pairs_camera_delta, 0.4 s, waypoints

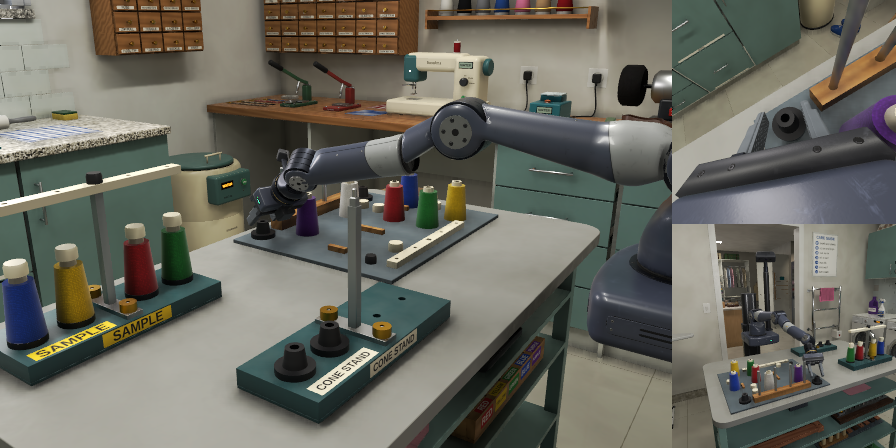R -166 -15 1424, -46 42 79, 80 -19 57, 49. Base. Camera 1274, -1 -95 -31

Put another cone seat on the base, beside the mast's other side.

position x=+0 y=+16 z=+5 | base forward=+0 left=+0 turn_left=+0.0
